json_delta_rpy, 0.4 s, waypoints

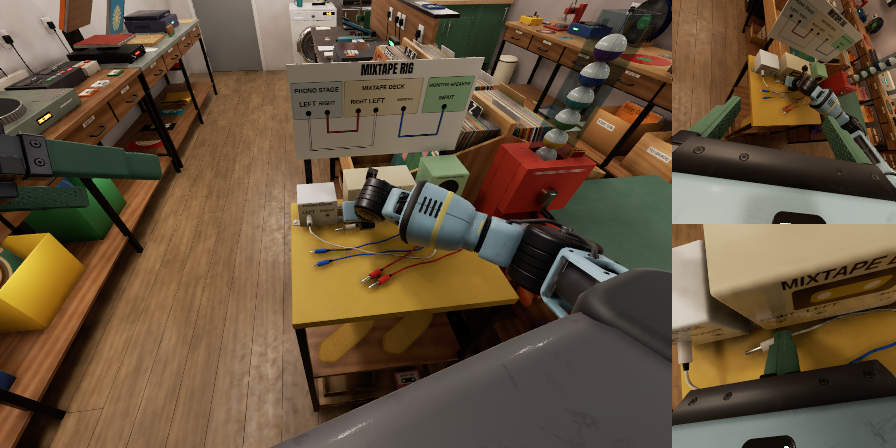R 646 -290 863, 57 -14 -81, -23 -97 0, 0. L 408 97 1249, 53 -63 -56, -48 -77 42, 110. Base. Camera 139 -29 1403, 67 -25 -70, -35 -94 0

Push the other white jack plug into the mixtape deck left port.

{"right": {"position": {"x": 5.0, "y": -3.5, "z": -6.3}, "rotation": {"roll": 0.3, "pitch": -0.7, "yaw": 0.0}}, "left": {"position": {"x": 0.1, "y": 0.3, "z": -0.1}}}
